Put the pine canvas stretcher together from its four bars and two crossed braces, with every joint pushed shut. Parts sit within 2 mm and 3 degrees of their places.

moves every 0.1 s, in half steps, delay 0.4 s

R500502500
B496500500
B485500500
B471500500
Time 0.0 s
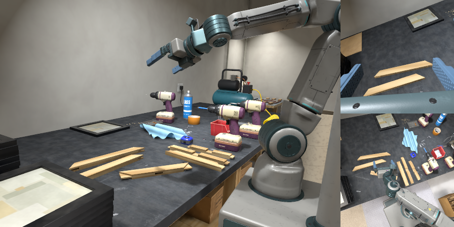C511 R492504462432547557570520568110e620466426

B458500500
B448500500
B441500500
B438500500
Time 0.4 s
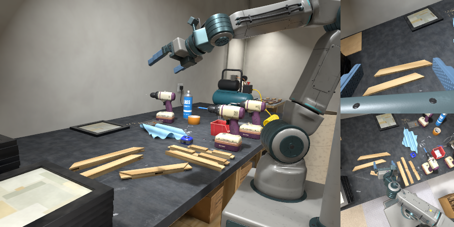C511 R497504459432547557570520568110e625466423

B440500500
B445500500
B454500500
B466500500
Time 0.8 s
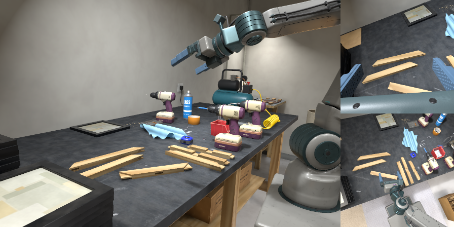C511 R518504446432547557570520568110e646466411

B480500500
hold
hold
hold
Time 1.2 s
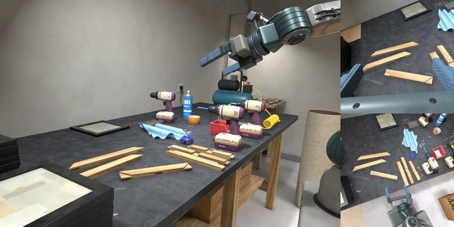C511 R536504435432546557570520568110e663466400

hold
hold
hold
R496536505501484496460
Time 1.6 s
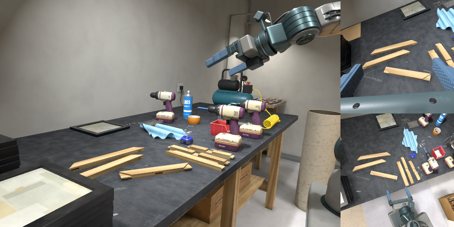C511 R536504435432547557570520568110e664466399

R493570508501470493460
R492590512501464493465
R488594511502462491500
R482594511502462491500
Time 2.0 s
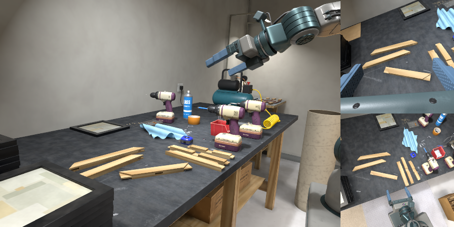C511 R536506435430547554568519571093e665466400

R474592514502462491500
R467592516505464491500
R460590518505464491500
R452592522504464493500
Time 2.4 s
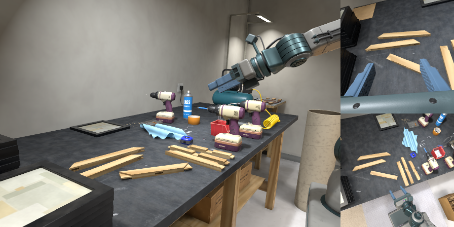C511 R534524437421551534547515587070e662465402

R445590526504462493500
R438588531505464494500
R432588528507464492500
R430586531507466495500
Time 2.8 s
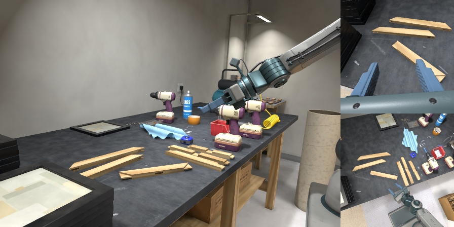C511 R526542441418556513522510597058e640460402

R427582534507468495500
R426576536507470495500
R423572536507470495500
R423570536505472497500
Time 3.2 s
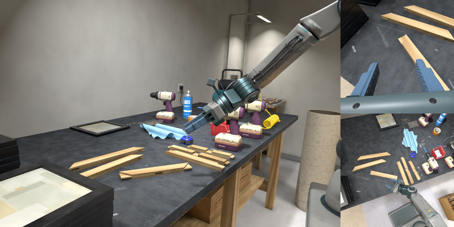C511 R512559448420560494496506600058e610463413

R427566534505474497500
R437556530504478498500
R449546522504484498500
R473530513503492500500
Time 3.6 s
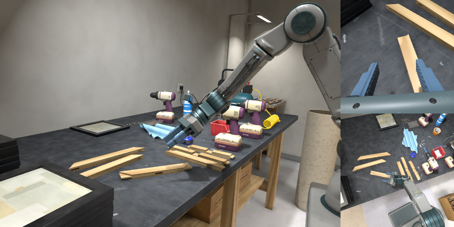C511 R495573455425563479474502597058e586475425

R490514505
hold
R500506500500500500500
hold
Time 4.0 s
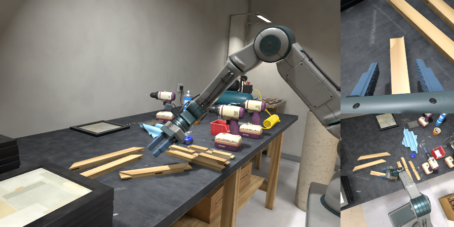C511 R485582460429565471462500593058e574486432

hold
hold
hold
hold
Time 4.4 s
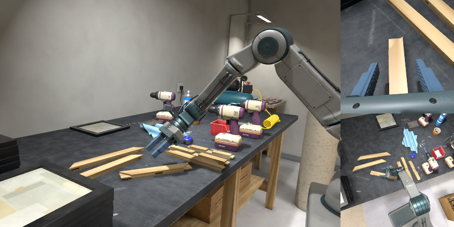C511 R485582460429564471462500593058e574486432

R500512500
R500514500
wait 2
R504510501
R522524509500500503500
R541540517499500504500
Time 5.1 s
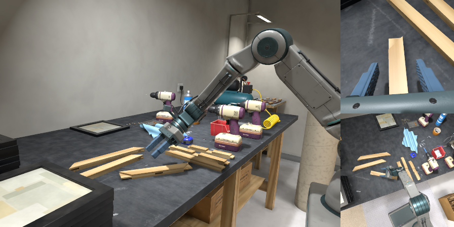C511 R485583460429564471462500593058e574486432

R552550522498500506500
R554556523498500506500
R541558517
R525556511499500502500
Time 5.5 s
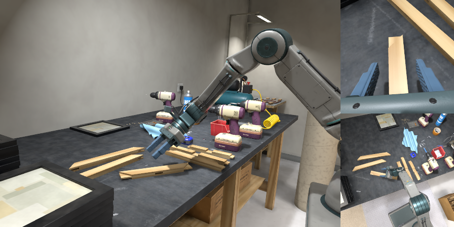C511 R488585461428563471462500593058e574487434

R510550504
R504540501
R501526498
hold
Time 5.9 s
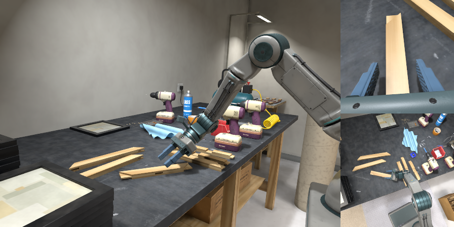C511 R497595466426561470462500593058e574491441

R500508500
R500508500500500500460
R500508500500500500460
R500508500500500500460
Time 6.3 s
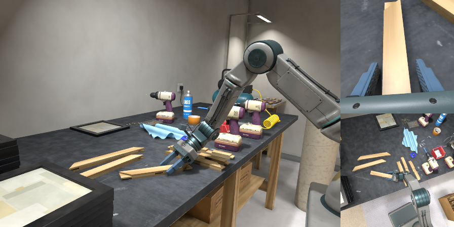C511 R498601466426560470462500593058e572493443

R500508500500500500490
R500508500500500500490
R500508500500500500490
hold
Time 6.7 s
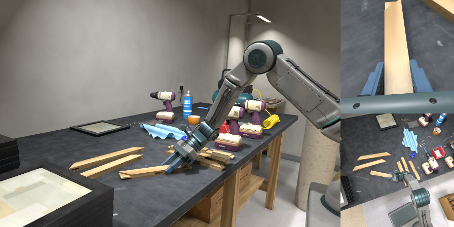C511 R498601466426560470462500593038e572493443

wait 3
R500486500
R500464503500502500500
R495450514500508500500
R489452528500514500500
R483470544500522503500
R483490549500524503500
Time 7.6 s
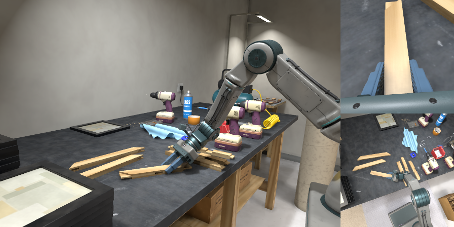C511 R498598466426560470462500593038e574491441

R489502533500518500500
hold
R500506500
hold
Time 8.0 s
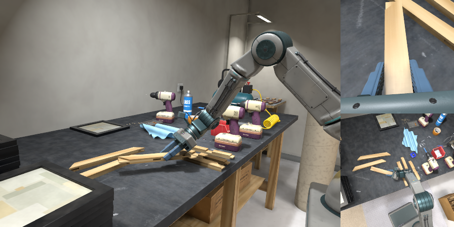C511 R496588473423560479474500597038e577487439

R498508506499502502500
R488508532499516502500
R478508561500530500500
R474508575502538501500
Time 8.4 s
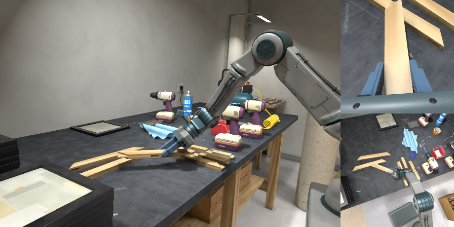C511 R495588476422561484479500598038e577487439

R474504578502540501500
R474504578502540501500
R474506578499538502500
R474506575499538502500
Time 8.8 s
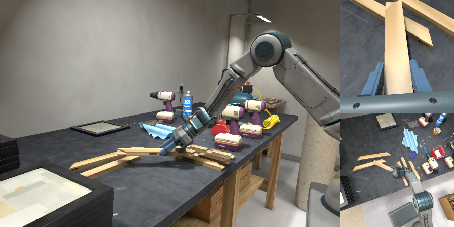C511 R491588484421560495494500600038e575489440

R475506577502540501500
R475504574502540501500
R477506575502540501500
R478506577502540501500
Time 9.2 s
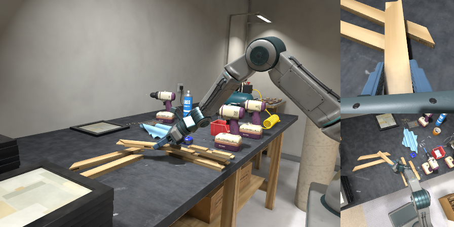C511 R486588501422560517522501598038e571493441

R477506575500540500500
R477504575500540500500
R478506577502540501500
R478514574502538501500
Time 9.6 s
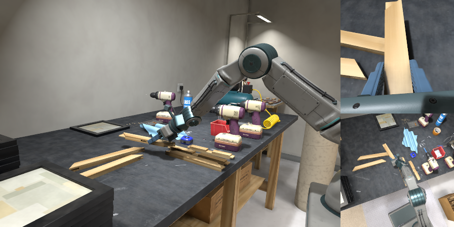C511 R481588517430560539549500587038e566499442

R477524568502536501500
R485542551502526501500
R490556526502514501500
R495556509
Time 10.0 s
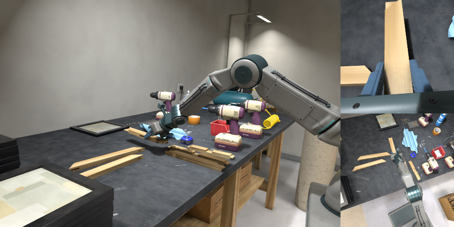C511 R476589534445560558572500569038e561510447

R499544502
R500528500
hold
hold
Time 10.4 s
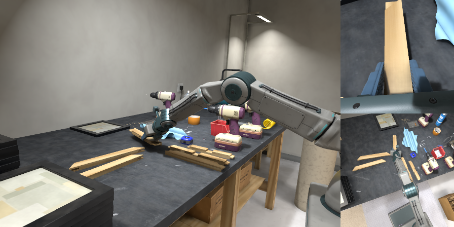C511 R474597543455560566583500556038e556522449

hold
R502508501500500500514
hold
hold
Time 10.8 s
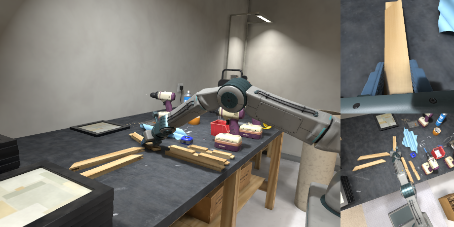C511 R474601543455560566583500556038e555524448

hold
R500502497
R501476498
R508448497
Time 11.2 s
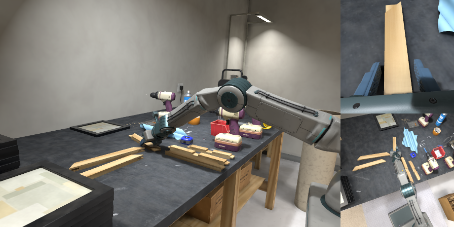C511 R474601543455560566583500556052e555524448

R536434486500498500500
R560442471498494499503
R581460459498492499500
R593480454498490499495
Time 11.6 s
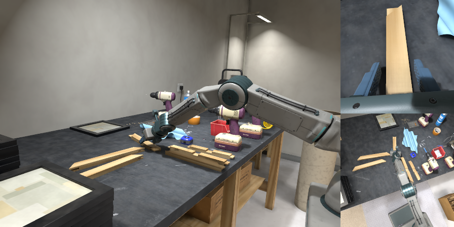C511 R474594542455560566583500556052e557519448

R600490452498490499500
R602490451498490499500
R603492455498488499500e534442458
R604494458497488497500e547442474
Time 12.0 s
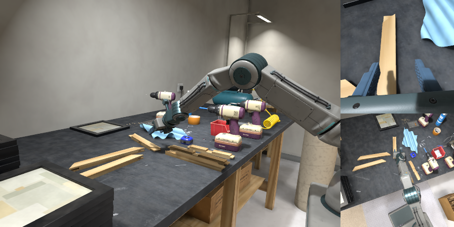C511 R490584535451560563579500561050e562501436

R605496462497486497500e551446484
R604496464497484497500e555450492
R607498472498482496500e560454505
R609502482498480496500
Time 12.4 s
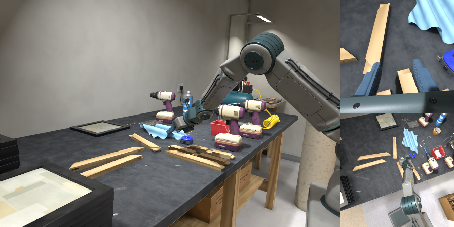C511 R512580525447561558574500567050e568489426

R606508500497478497500
R597514516497478497500
R572530521498482496500
R545542516500488497500
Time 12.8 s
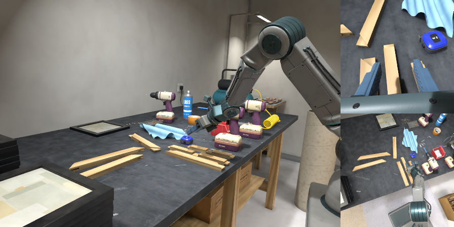C511 R534577518441563551565500576050e580479426

R517534507
hold
R502506501
hold
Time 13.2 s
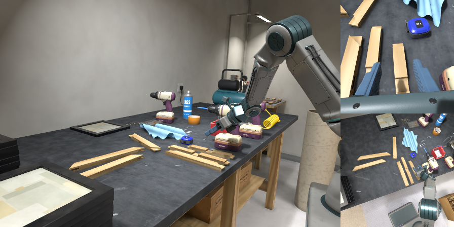C511 R549581521436564542554500584050e584480435

R503510500
R514528491
R526546483
R531558480
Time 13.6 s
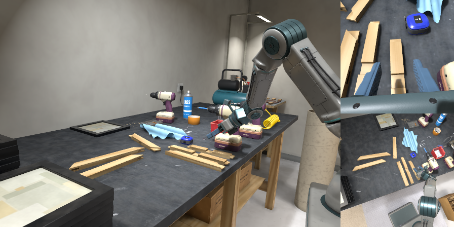C511 R550582522436564542554500584050e583481436

R528562480
R520560486
R512554492
R505546497
